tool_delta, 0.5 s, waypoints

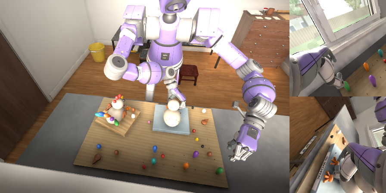R 183 684 559, -22 90 -39, 94 9 -34, 5, tips 17 31 107, 18 59 108, 7 43 68, -10 41 60. L 327 570 239, -36 90 -26, 41 40 82, 26, tips 17 -18 106, 16 -75 108, 6 -43 74, -10 -40 66. Base. Camera 728, 0 72 70, 100 0 0

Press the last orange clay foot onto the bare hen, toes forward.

R500502502499487502497t500502499i501497499m500500500r500500500 L500500500500500500501t500501500i500499500m500500500r500500499
